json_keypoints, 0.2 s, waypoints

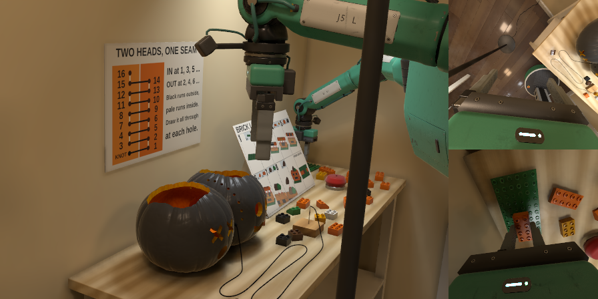R 282 -880 816, 0 1 -100, -82 57 0, 30. L 566 417 1164, 0 0 -100, 0 -100 0, 110. Base. Camera 636 1219 1345, -2 -97 -24, -100 1 5
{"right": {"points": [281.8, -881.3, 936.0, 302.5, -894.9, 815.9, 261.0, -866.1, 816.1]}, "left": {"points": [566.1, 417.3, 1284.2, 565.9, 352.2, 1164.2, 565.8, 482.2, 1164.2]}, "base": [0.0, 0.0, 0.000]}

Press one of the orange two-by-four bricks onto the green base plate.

{"right": {"points": [282.3, -881.3, 935.8, 290.6, -886.4, 815.8, 273.5, -874.5, 815.9]}, "left": {"points": [566.5, 417.3, 1284.0, 566.3, 352.1, 1164.1, 566.2, 482.1, 1163.9]}}
